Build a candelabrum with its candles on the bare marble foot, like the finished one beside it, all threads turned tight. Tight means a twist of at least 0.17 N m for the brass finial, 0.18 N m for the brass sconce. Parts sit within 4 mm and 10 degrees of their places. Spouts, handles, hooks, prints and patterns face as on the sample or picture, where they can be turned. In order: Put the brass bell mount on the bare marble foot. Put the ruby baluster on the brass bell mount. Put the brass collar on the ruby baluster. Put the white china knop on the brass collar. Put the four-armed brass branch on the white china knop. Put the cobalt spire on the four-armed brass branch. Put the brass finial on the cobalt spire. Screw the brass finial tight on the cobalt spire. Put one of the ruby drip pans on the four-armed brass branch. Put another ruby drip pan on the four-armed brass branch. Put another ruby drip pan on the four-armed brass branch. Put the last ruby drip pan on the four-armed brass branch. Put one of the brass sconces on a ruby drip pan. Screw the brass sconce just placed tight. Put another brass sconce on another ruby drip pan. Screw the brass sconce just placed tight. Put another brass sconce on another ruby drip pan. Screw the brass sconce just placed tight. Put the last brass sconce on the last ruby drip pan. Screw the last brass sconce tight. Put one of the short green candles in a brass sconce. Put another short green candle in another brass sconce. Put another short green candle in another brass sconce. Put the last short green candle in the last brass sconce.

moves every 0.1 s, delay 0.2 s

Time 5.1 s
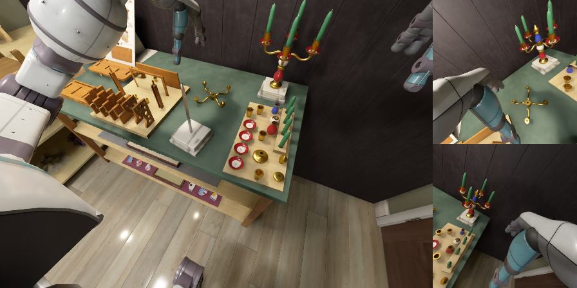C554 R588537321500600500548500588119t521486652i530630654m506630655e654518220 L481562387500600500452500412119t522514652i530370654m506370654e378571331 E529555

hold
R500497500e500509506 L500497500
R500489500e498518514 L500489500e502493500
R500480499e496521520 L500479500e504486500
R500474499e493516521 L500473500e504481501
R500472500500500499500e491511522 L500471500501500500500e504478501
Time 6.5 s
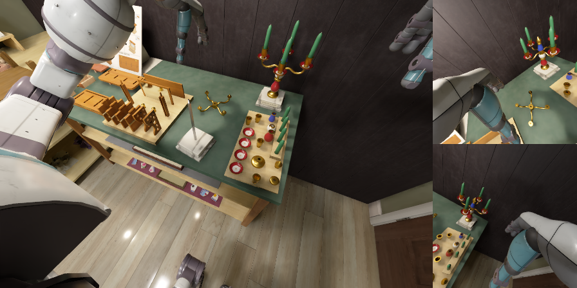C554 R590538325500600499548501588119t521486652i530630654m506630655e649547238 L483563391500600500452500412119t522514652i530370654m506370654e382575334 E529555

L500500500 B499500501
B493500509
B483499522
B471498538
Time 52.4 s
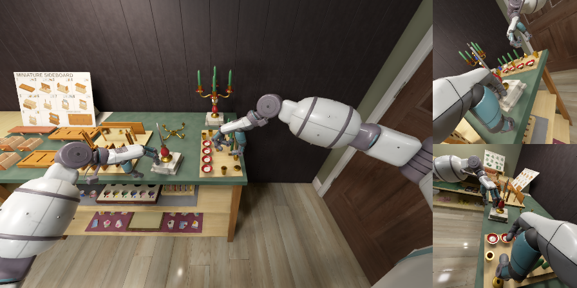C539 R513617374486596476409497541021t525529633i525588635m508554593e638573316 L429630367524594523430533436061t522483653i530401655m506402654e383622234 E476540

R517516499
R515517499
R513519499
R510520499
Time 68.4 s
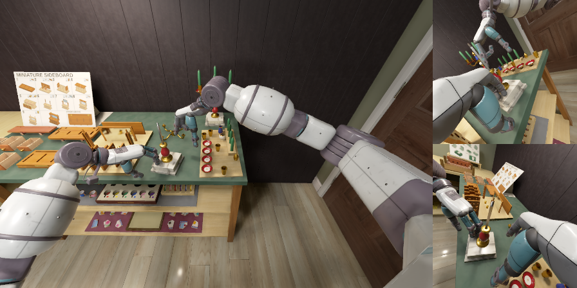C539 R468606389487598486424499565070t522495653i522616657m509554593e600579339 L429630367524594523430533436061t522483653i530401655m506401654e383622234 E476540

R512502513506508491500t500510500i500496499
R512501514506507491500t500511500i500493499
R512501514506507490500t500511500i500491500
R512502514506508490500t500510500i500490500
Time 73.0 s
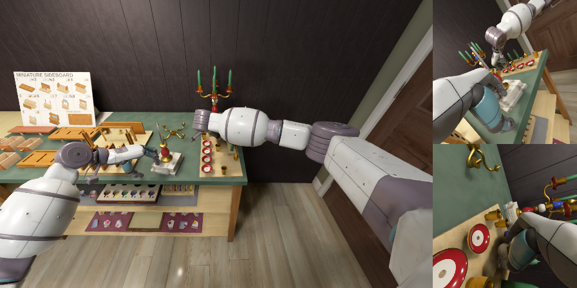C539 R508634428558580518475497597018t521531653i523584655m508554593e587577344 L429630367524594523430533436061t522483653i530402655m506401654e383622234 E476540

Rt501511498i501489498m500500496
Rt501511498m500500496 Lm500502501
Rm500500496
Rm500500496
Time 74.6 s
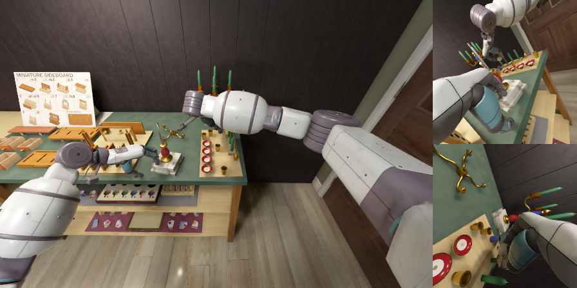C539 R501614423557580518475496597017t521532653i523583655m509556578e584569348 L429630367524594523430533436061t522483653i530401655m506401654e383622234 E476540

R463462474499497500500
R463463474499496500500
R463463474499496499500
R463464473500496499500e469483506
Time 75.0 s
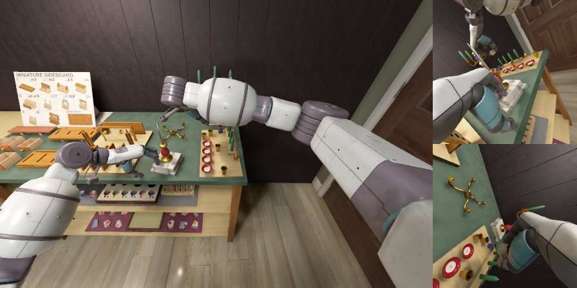C539 R485596411557580521470496595017t521532653i523583655m509556578e574564351 L429630367524594523430533436061t522483653i530401655m506401654e383622234 E476540

R462463473500496500500e467481505
R462464473500496500500e466482504
R460469472499497500500e463483502
R457478470499497500500e462471502 Lm500502501
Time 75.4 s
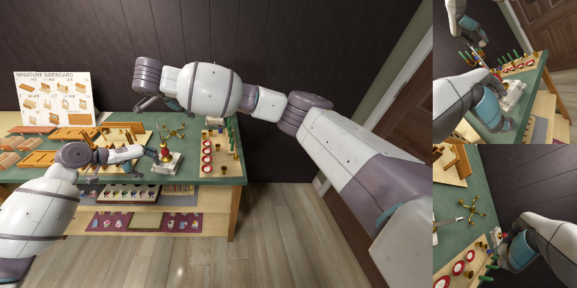C539 R470581400556579524464497593017t521532653i523583655m509556578e562558353 L429630367524594523430533436061t522483653i530401655m506401654e383622234 E476540

R456487469e464459501
R458498470e466456499
R465508475500500500500e470464497 L500505500
R476514484e480475497 L500505501
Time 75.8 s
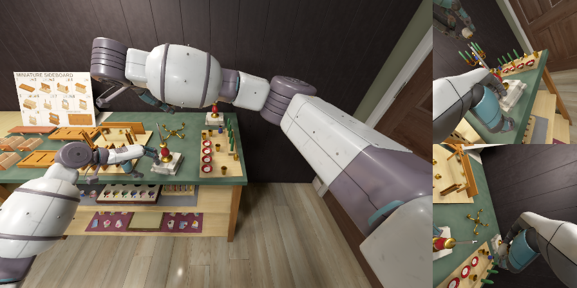C539 R453571388555579526460497592017t521532653i523583655m509556578e547546354 L429630367524594523430533436061t522483653i530401655m506401654e383622234 E476540

R488514492e489486498
L500504501
Lm500502500
R500501501t502511498
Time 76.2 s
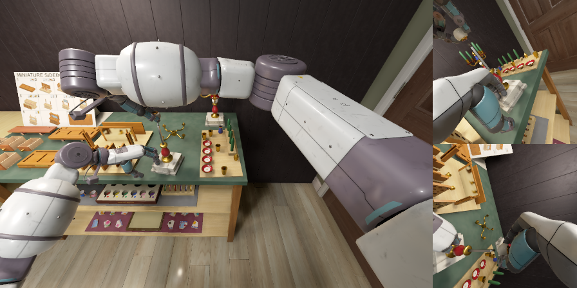C539 R443575381555579527461497592017t521532653i523583655m509556578e538535353 L429630367524594523430533437061t522483653i530401655m506401655e383622234 E476540

hold
hold
R500502501
R501505500e501495500
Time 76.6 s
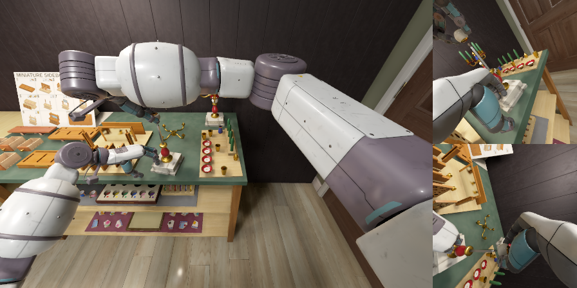C539 R443576381555579526460497592017t522532653i523583655m509556578e538535353 L429630367524594523430533436061t522483653i530401655m506401655e383622234 E476540

R501506500499500500500e502493500
R500505500e503492500
R500505501e502493500
R500505501e500489499
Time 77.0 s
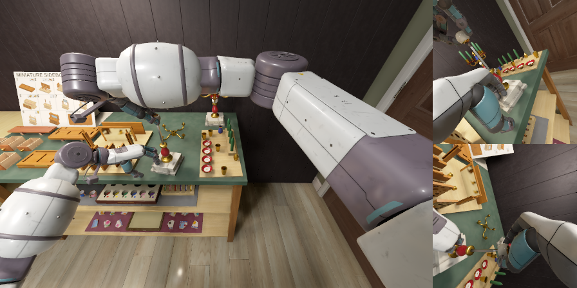C539 R443577380555579526460497592017t522532653i523583655m509556578e538533353 L429630367524594523430533436061t522483653i530401655m506401654e383622234 E476540

R500505501e500490499
R499503501e501490499
R499508500e499492499
R499505500e501490499
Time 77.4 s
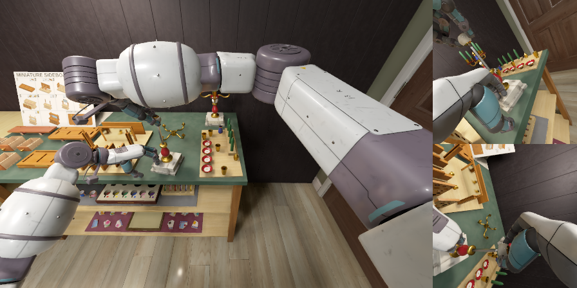C539 R443578381555580526460497592017t522532653i523583655m509556578e539530352 L429630367524594523430533436061t522483653i530401655m506401655e383622234 E476540

R500505500e500491499
R500506500e500492499
R500506501e501492499 Lm500502500
R499506501
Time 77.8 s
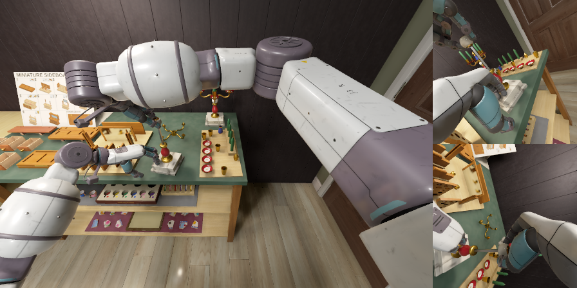C539 R443581380555580526460498592017t522532653i523583655m509556578e538526352 L429630367524594523430533436061t522483653i530402655m506401654e383622234 E476540

R500506500 L500505500
hold
L500504500
R499500501
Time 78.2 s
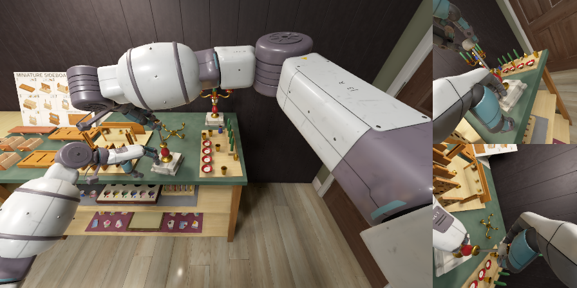C539 R443583380555580526460498592017t522532653i523583655m509556578e538525352 L429630367524594523430533436061t522483653i530401655m506401654e383622234 E476540

hold
hold
hold
R500507500
R500515500
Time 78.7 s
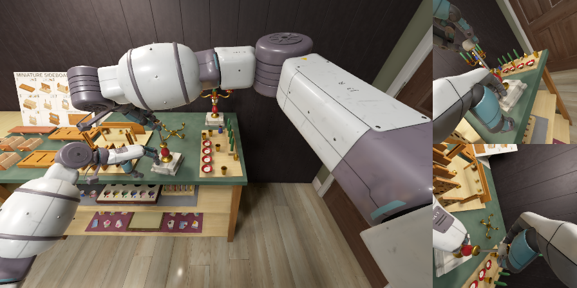C539 R443583381555580526460498592017t522532653i523583655m509556578e538525352 L429630367524594523430533436061t522483653i530401655m506401654e383622234 E476540

R500523501 Lm500502501
R499527501e498512501
R500530501e498513501
R500531500e498514501
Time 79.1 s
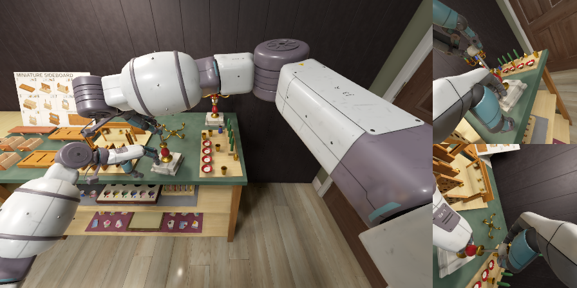C539 R443590381555580526460498592017t522532653i523583655m509556578e538528352 L429630367524594523430533436061t522483653i530401655m506401654e383622234 E476540

R500528500
R500523501
R499516501
R500511500 L500504500
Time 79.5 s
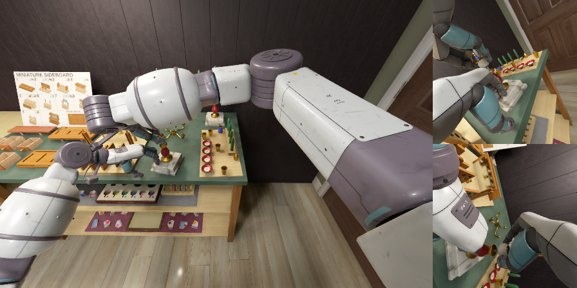C539 R443601380555580526460498592017t522532653i523583655m509556578e537533352 L429629367524594523430533436061t522483653i530401655m506401655e383622234 E476540

R500505500
hold
Lm500502500
hold
hold
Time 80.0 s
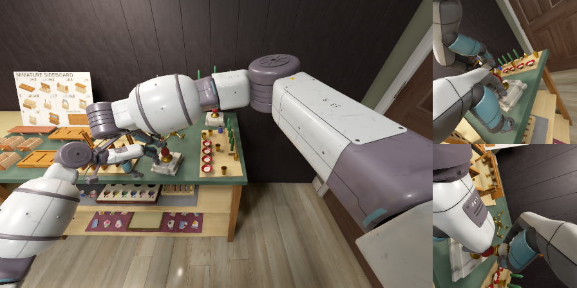C539 R443604380555580526460497592017t522532653i523583655m509556578e536536353 L429630367524594523430533436061t522483653i530401655m506401655e383622234 E476540

Rt501506499i501495499
Rt501500500i500499500
Rt500499500i500501500
hold
Rt500499500i500501500
Ri500501500
Rt500495500i499505500m500500501
Rm500499507
Rt500497500m500498509 Lm501502500
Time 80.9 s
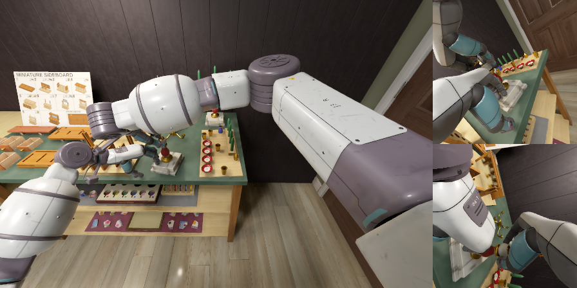C539 R443604380555580526460498592020t522530653i523585655m509556578e537536352 L429630367524594523430533436061t522483653i530401655m506401655e383622234 E476540

Rm500498509
Rm500500507
Rm500500503
Rm500500503 Lm500502500
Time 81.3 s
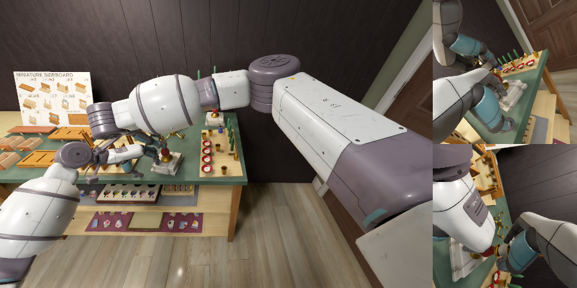C539 R443604380555580526460498592025t521526653i522590655m509553587e537536352 L429630367524594523430533436061t522483653i530401655m506401654e383622234 E476540

Rm500501503
R499497501
R500490501
R500488501
R500492500 Lm499502500
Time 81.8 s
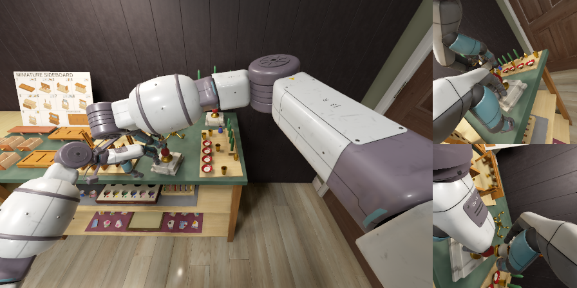C539 R443604380555580526460498592025t521526653i522590655m509554592e536536352 L429630367524594523430533436061t522483653i530401655m506401654e383622234 E476540

hold
hold
Lm500502501
R500499501t500502500i501497500
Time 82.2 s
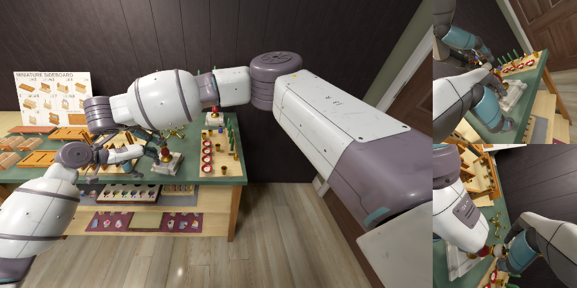C539 R443601380555580526460498592026t521526653i522590655m509555593e537535352 L429630367524594523430533436061t522483653i530401655m506401654e383622234 E476540

R500488501t500501500e500489499
R501474503t500505499i501494499m500500499
R503461510t501509498i501491498m500499496
R506460520500500501500t501512498i501488498
R508472535499501504500i501491498m500500496e518487501
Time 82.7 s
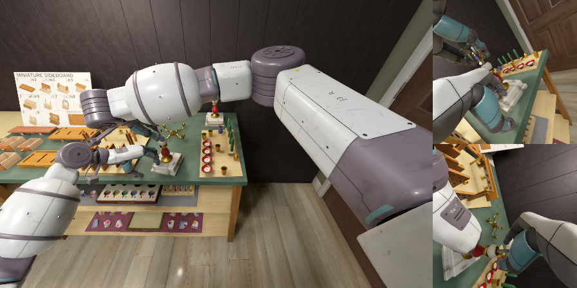C539 R443594381555580526460498592020t522529653i523585655m509555592e537532352 L429630367524594523430533437061t522483653i530401655m506401655e383622234 E476540

R509491545498502508500t499495501i499505501m500501503e521498502
R506507545496503513500i498510502m500500503
R501514539496504517500t500494502m500500503
R500520531495504518500t500498501m500500502 L500505500
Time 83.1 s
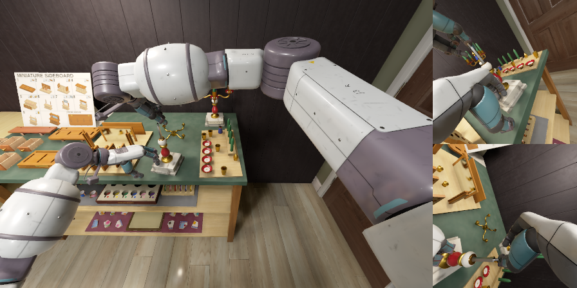C539 R446586395549584523462497593013t522534652i523580654m509554590e543528353 L429631367524594523430533436061t522483653i530401655m505401655e383623235 E476540

R499520528496504519500i500501500 Lm500501500
R498520526495504519500e521521502
R498521526495505519500
R498520525495505518500
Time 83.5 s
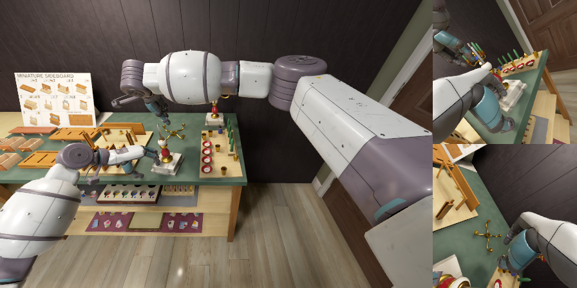C539 R445593407528595515469495595020t521530653i522586655m509554593e551536354 L429631367524594523430533436061t522483653i530401655m506401655e383622234 E476540

R498520525496504519500
R498522525496504519500
R498524527496504519500
R497528531495505519500e510526498
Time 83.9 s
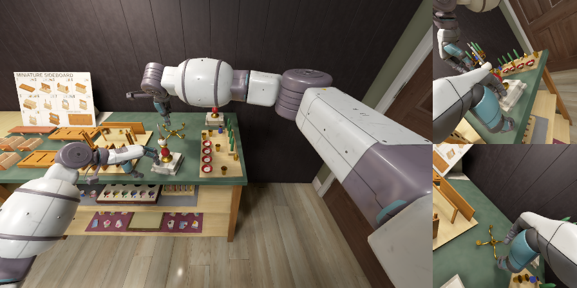C539 R443600417505600507476495597020t521530653i523586655m509554593e558544354 L429630367524594523430533436061t522483653i530401655m506401654e383622234 E476540

R496532535495504518500e506526497
R496535537496504515500e498526497
R496535537498503512500e491525497
R496532532499502507500 Lm500502500
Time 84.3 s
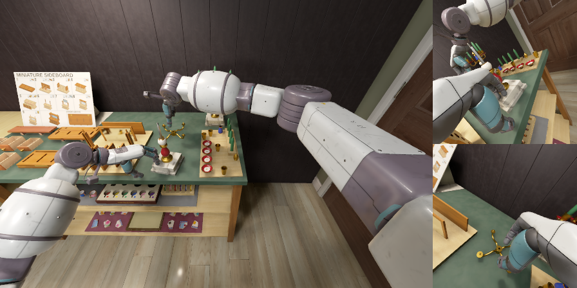C539 R441611429481598500483497599020t521530653i523586655m509554593e561554353 L429630367524594523430533436061t522483653i530401655m506401654e383622234 E476540

R497525525500501504500
R497515514
hold
hold
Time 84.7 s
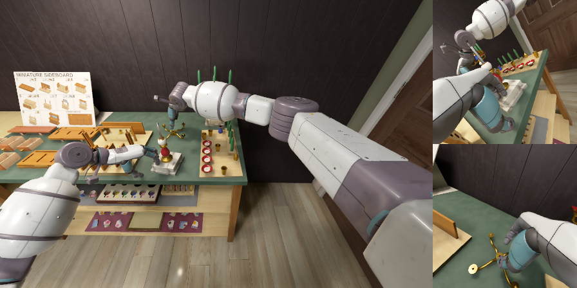C539 R440622441472596498486498599020t521530653i523586655m509554593e556562352 L429630367524594523430533436061t522483653i530401655m506401654e383622234 E476540

Lm500503501
hold
R500507501
R500515501
